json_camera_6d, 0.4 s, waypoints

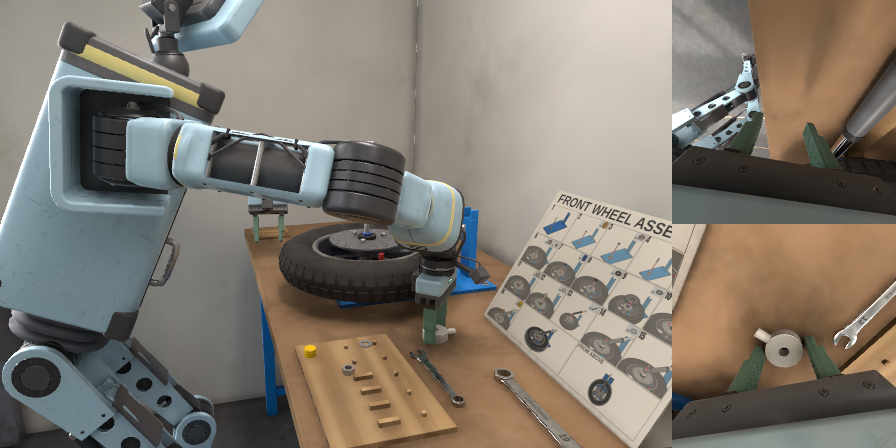R 192 205 939, 1 97 25, -47 23 -85, 57. L -194 40 1401, 4 99 -17, 100 -3 7, 57. Base. Camera 449, -2 -97 -25
{"right": {"position": [0.192, 0.205, 0.939], "rotation": [0.881, 0.107, -0.460, -0.472, 0.229, -0.851], "gripper": 0.057}, "left": {"position": [-0.194, 0.040, 1.401], "rotation": [-0.060, 0.170, 0.984, 0.998, -0.025, 0.066], "gripper": 0.057}, "base": [0.000, 0.000, 0.000]}

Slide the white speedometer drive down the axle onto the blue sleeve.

{"right": {"position": [0.192, 0.205, 0.939], "rotation": [0.881, 0.107, -0.461, -0.473, 0.230, -0.851], "gripper": 0.047}, "left": {"position": [-0.194, 0.040, 1.401], "rotation": [-0.060, 0.170, 0.984, 0.998, -0.025, 0.066], "gripper": 0.057}, "base": [0.000, 0.000, 0.000]}
